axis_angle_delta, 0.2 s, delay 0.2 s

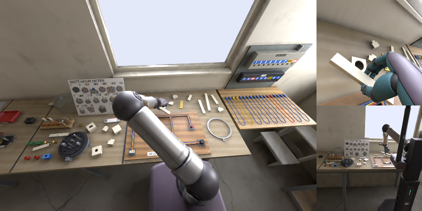R 604 89 929, 6 -5 -100, 78 -62 8, 18, tips 16 31 124, 23 64 125, 6 63 125, -9 41 57, -21 40 52. Base. Head -4 51. Camera 19 151 1674, 63 -5 -77, -7 -100 0

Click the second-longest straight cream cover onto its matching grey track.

position: -12.2 -5.1 -0.1; rotation: -0.09 -0.04 -0.99 35.1; gripper: 0.4; thumb: 0.2 2.1 -0.7; index: -0.1 -1.0 -0.3; middle: 0.0 -1.1 -0.4; ring: -0.1 0.1 -0.1; little: 0.0 0.0 0.0
base: 0.0 0.0 0.0
